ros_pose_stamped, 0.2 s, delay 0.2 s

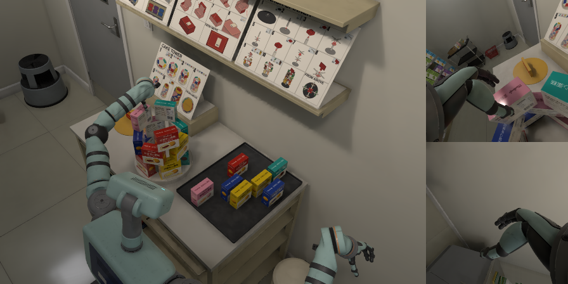R 545 -546 352, -1 -55 -84, 100 -2 1, 60, tips 13 3 105, 17 75 106, 3 76 106. L 526 613 336, 19 4 -98, 27 -96 1, 60, tips 13 -2 105, 18 -75 105, 4 -76 105. Base. Camera -186 -609 1417, 51 51 -69, 72 -70 1
right_pose: {position: {x: 0.5453, y: -0.5460, z: 0.3521}, orientation: {x: 0.685, y: 0.670, z: -0.202, w: 0.202}}
right_gripper: {position: 0.0602}
right_thumb: {thumb_x: 0.0126, thumb_y: 0.0028, thumb_z: 0.1047}
right_index: {index_x: 0.0174, index_y: 0.0754, index_z: 0.1056}
right_middle: {middle_x: 0.0033, middle_y: 0.0758, middle_z: 0.1059}
left_pose: {position: {x: 0.5258, y: 0.6125, z: 0.3364}, orientation: {x: -0.986, y: -0.138, z: -0.095, w: 0.006}}
left_gripper: {position: 0.0604}
left_thumb: {thumb_x: 0.0131, thumb_y: -0.0025, thumb_z: 0.1046}
left_index: {index_x: 0.0180, index_y: -0.0753, index_z: 0.1053}
left_middle: {middle_x: 0.0038, middle_y: -0.0757, middle_z: 0.1051}
base: {forward: 0.0000, left: 0.0000, turn_left: 0.000}

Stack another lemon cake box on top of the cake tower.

right_pose: {position: {x: 0.5454, y: -0.5460, z: 0.3520}, orientation: {x: 0.685, y: 0.670, z: -0.202, w: 0.201}}
right_gripper: {position: 0.0607}
right_thumb: {thumb_x: 0.0127, thumb_y: 0.0024, thumb_z: 0.1047}
right_middle: {middle_x: 0.0034, middle_y: 0.0760, middle_z: 0.1059}
left_pose: {position: {x: 0.5264, y: 0.6123, z: 0.3510}, orientation: {x: -0.986, y: -0.138, z: -0.095, w: 0.007}}
left_gripper: {position: 0.0597}
left_thumb: {thumb_x: 0.0131, thumb_y: -0.0035, thumb_z: 0.1046}
left_index: {index_x: 0.0180, index_y: -0.0755, index_z: 0.1053}
left_middle: {middle_x: 0.0038, middle_y: -0.0759, middle_z: 0.1051}
